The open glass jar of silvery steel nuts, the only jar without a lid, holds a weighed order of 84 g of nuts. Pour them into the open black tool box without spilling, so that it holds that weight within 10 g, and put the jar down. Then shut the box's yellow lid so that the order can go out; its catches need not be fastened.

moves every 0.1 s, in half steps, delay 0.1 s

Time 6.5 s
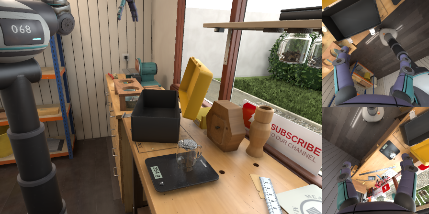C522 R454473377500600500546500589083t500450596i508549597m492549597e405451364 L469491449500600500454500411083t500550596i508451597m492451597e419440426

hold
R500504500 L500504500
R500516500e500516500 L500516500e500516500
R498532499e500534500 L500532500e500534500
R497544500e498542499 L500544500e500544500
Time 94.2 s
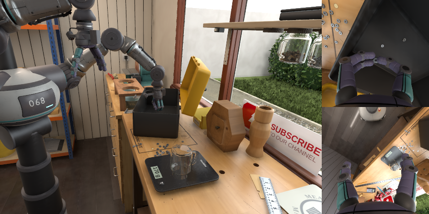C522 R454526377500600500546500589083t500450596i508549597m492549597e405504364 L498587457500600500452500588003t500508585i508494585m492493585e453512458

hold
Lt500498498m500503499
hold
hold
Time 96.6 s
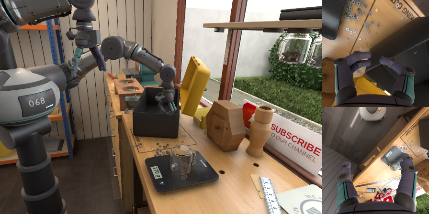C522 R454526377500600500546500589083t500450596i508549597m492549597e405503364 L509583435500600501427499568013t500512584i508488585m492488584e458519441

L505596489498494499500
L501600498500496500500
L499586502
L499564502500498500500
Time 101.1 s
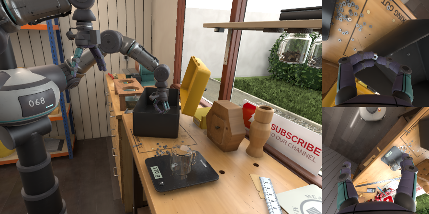C522 R454526377500600500546500589083t500450596i508549597m492549597e405504364 L502582442500600500427500569003t500508584i508493586m492494584e454512446

L492504560
L489526571t500498499
L491540557
L495542528
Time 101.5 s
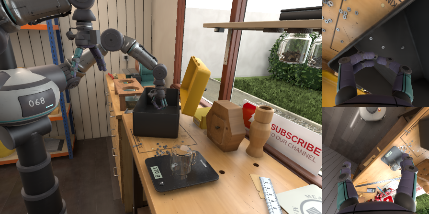C522 R454526377500600500546500589083t500450596i508549597m492549597e405503364 L500585455500600500427500569003t500508584i508493585m492494584e453511454

L497530508
L500514500i500503498
hold
hold
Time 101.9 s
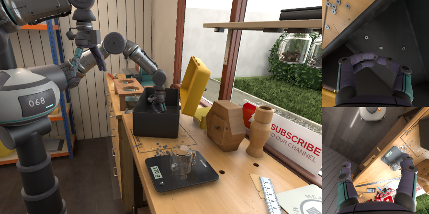C522 R454526377500600500546500589083t500450596i508549597m492549597e405504364 L500590457500600500427500569003t500508584i508493585m492494584e455514456

hold
hold
hold
hold
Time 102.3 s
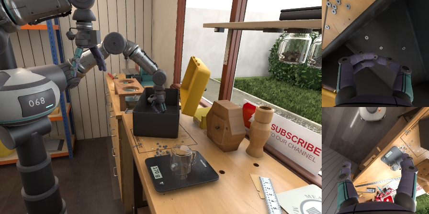C522 R454526377500600500546500589083t500450596i508549597m492549597e405503364 L500590457500600500427500569003t500508584i508493585m492494584e455514456

hold
Lt500497498
hold
hold
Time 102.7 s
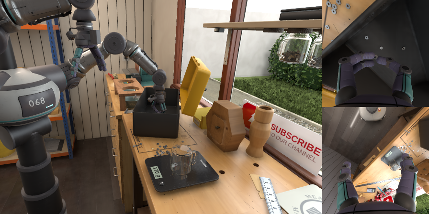C522 R454526377500600500546500589083t500450596i508549597m492549597e405503364 L500590457500600500427500569003t500507584i508493585m492494584e455514456

hold
hold
L500480500500498500500t500499499i500502498m500498501
L502460494500494500500t500503499i500498498m500494501
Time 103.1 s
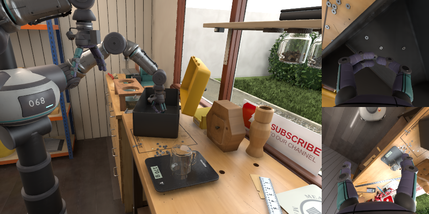C522 R454526377500600500546500589083t500450596i508549597m492549597e405503364 L500590457500600500427500568002t500507584i508493585m492494584e455514456

L509450467500486500500t500505499i500497498
L521452436500478500500t500505499i500496499m500496500
L530472416500474500500
L534494407500472500500t500502501i500498502
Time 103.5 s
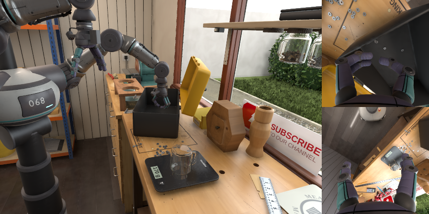C522 R454526377500600500546500589083t500450596i508549597m492549597e405503364 L503580448500600500419500559011t500512583i508490583m492489585e454511451

L530518409500472500500
L526542418500476500500t500500501
L517570448500484500500
L508592479498490499500
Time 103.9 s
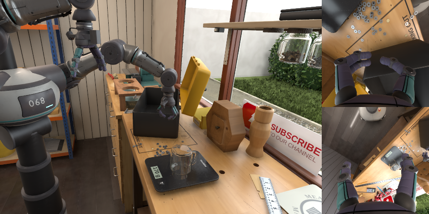C522 R454526377500600500546500589083t500450596i508549597m492549597e405503364 L509584431500600500410499544013t500513584i508488585m492488585e458520438

L502600497
L500596500500498500500
L499576502500498500500
L499552502
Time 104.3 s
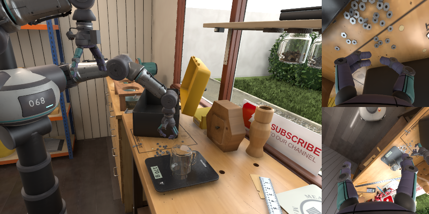C522 R454526377500600500546500589083t500450596i508549597m492549597e405503364 L510607428499600500408499539013t500513584i508488585m492488585e463534435

L500526500
hold
hold
hold
hold
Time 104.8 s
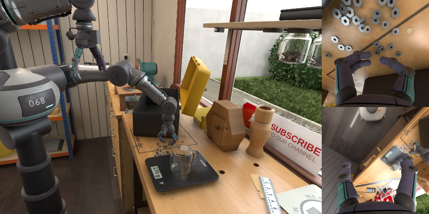C522 R454526377500600500546500589083t500450596i508549597m492549597e405503364 L510612428500600500408500539013t500513584i508488585m492488585e464539435

L496508502500488500500
L496518502500480500500
L497518500500486500500
L497512500
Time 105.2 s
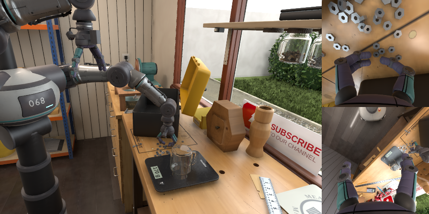C522 R454526377500600500546500589083t500450596i508549597m492549597e405504364 L510614428500600500405500531013t500513584i508488585m492488585e464540435

hold
L500502500
Lt500498500i500502500m500502500
Lt500495500i500505500m500505500
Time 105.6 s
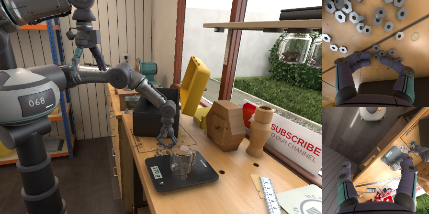C522 R454526377500600500546500589083t500450596i508549597m492549597e405503364 L510616428500600500405500530013t500512584i508489585m492489585e464542435

hold
Lt500499500i500501500m500501500
Lt500499499i500501499m500501499
hold
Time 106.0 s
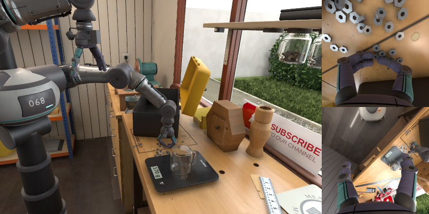C522 R454526377500600500546500589083t500450596i508549597m492549597e405503364 L510616428500600500405500530006t500509584i508492585m492492584e464542435

Lm500501500
hold
hold
L499498502
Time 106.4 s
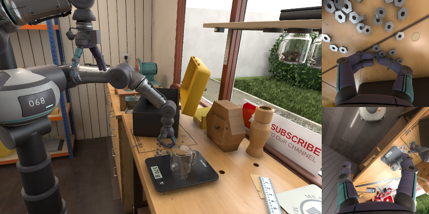C522 R454526377500600500546500589083t500450596i508549597m492549597e405504364 L510616428500600500405500530005t500509583i508492584m492493584e464542435

L499494502t500499500i500502500
L500490500
L497482500
L489448505t500500501i500500501
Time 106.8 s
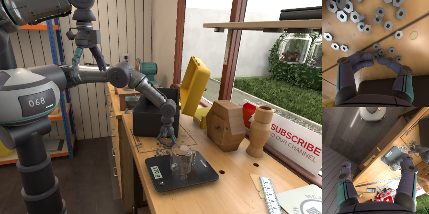C522 R454526377500600500546500589083t500450596i508549597m492549597e405504364 L510614428500600500405500530005t500509583i508492585m492493584e464541435

L483412510t500498500i500501500m500501500
L479398509t500498499
L478398514t500499500m500500501
L478406531t500498499i500502499m500501500
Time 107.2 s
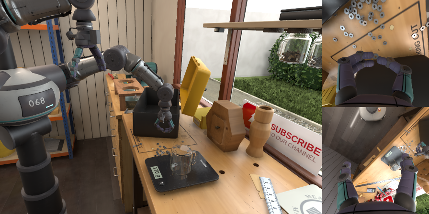C522 R454526377500600500546500589083t500450596i508549597m492549597e405504364 L506596430500600500405500530004t500508584i508492585m492494584e460525436

L478418551
L481446575t500499500m500500501
L484478592m500499500
L487510591i500503499
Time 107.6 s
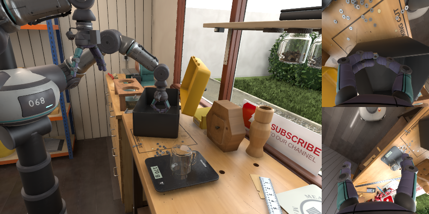C522 R454526377500600500546500589083t500450596i508549597m492549597e405504364 L502581443500600500405500530004t500508584i508492585m492494585e454511443

L490532579
L495532545
L497516515t500498499i500503499
hold
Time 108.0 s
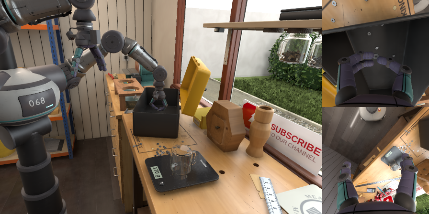C522 R454526377500600500546500589083t500450596i508549597m492549597e405504364 L500586457500600500405500530004t500508585i508493585m492493584e454512453

Li500503499
hold
hold
Lt500497498
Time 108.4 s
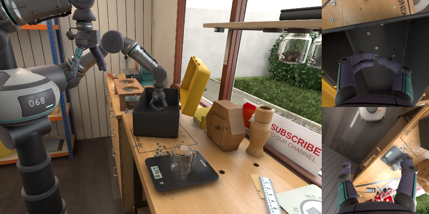C522 R454526377500600500546500589083t500450596i508549597m492549597e405503364 L500586457500600500405500530004t500508585i508493585m492493585e454512453

Li500503498
Li500504498
hold
hold
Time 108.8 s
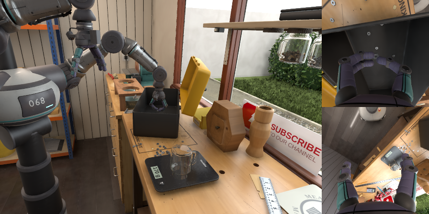C522 R454526377500600500546500589083t500450596i508549597m492549597e405503364 L500586457500600500405500530003t500507584i508493585m492493585e454512453

hold
hold
hold
L500482497500494500500t500499498i500502498m500498500
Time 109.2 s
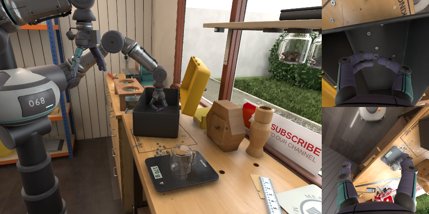C522 R454526377500600500546500589083t500450596i508549597m492549597e405503364 L500586457500600500405500530003t500507584i508493585m492493585e454512453

L502464487500484500500t500503498i500498498m500495500
L512464452500470500500t500504498i500497498
L522476417500458500500t500504498i500497498
L526488401500452500500t500503500i500497500
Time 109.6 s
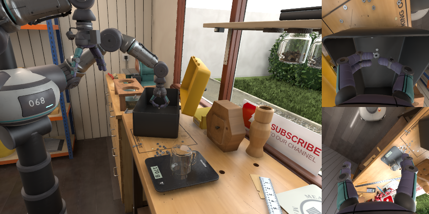C522 R454526377500600500546500589083t500450596i508549597m492549597e405503364 L502580450500600500401500514009t500510583i508491583m492489584e453510449

L526498398500452500500t500502501i500497501
L522518403500456500500t500501502i500498502
L520540416500460500500
L514568446500472500500
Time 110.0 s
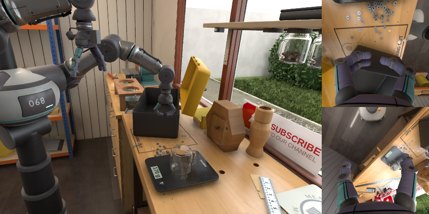C522 R454526377500600500546500589083t500450596i508549597m492549597e405503364 L506581431500600500401500483013t500513583i508488584m492488585e455517434

L506590475498484499500
L501600491498490499500
L500598500500494500500
L500578503
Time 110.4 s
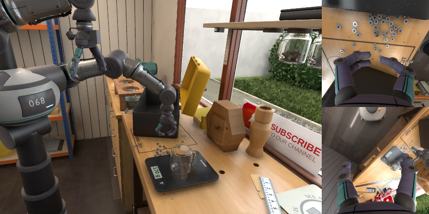C522 R454526377500600500546500589083t500450596i508549597m492549597e405503364 L508602423500600500405500467014t500513584i508488585m492488585e460530429

L500554500501498498500
L500526500
hold
L499500502
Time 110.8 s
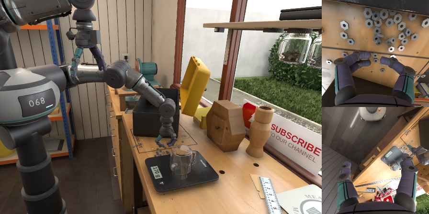C522 R454526377500600500546500589083t500450596i508549597m492549597e405504364 L509612423500600500406500466014t500513584i508488585m492488585e462539429

hold
L500500500
L500508500500496500500
L500518500500494500500
L499518502
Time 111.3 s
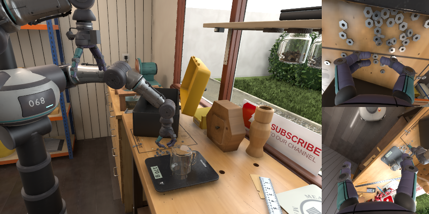C522 R454526377500600500546500589083t500450596i508549597m492549597e405503364 L509613423500600500407500464014t500513584i508488585m492488585e462540429

L500510500
L498504499
hold
hold
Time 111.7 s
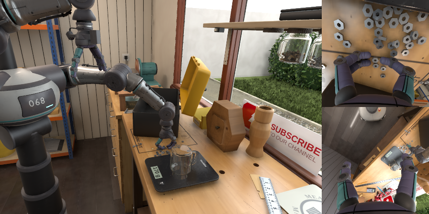C522 R454526377500600500546500589083t500450596i508549597m492549597e405503364 L508615423500600500407500464013t500513584i508488585m492488585e462542429

Lt500498500i500502500m500502500
Lt500495500i500505500m500505500
Lt500495500
Lt500499500i500501500m500501500
Lt500499499i500501499m500501499
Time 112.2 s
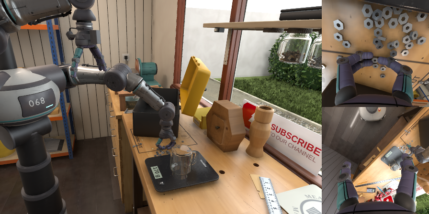C522 R454526377500600500546500589083t500450596i508549597m492549597e405503364 L508615423500600500407500464006t500509584i508492585m492492585e462542429

Lt500499499
hold
hold
Lt500500501i500500501m500500501
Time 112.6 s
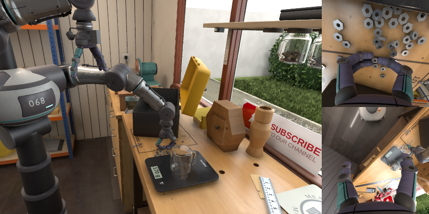C522 R454526377500600500546500589083t500450596i508549597m492549597e405504364 L508616423500600500407500464006t500509583i508492584m492492584e462542429

L500498500t500499500i500501500m500501500
L500494500
L500492500t500498499m500502499
L498482503
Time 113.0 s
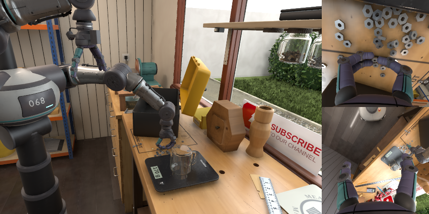C522 R454526377500600500546500589083t500450596i508549597m492549597e405504364 L508615423500600500407500464005t500508584i508493584m492492585e462542429

L491448513t500499500m500501500
L484414523t500499499i500501500
L480398528
L481398530m500502499
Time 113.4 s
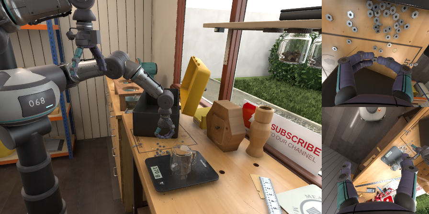C522 R454526377500600500546500589083t500450596i508549597m492549597e405504364 L506602426500600500407500464004t500508584i508493584m492492585e460531429

L481406543t500499500
L480418559t500499500
L482446580
L486476596t500499500m500501499
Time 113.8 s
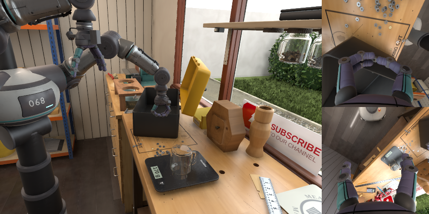C522 R454526377500600500546500589083t500450596i508549597m492549597e405504364 L502582437500600500407501464003t500507583i508494584m492492585e454514435

L488508597t500499499i500501500m500502499
L490532583
L496542551
L499540519t500500501i500499501m500502500
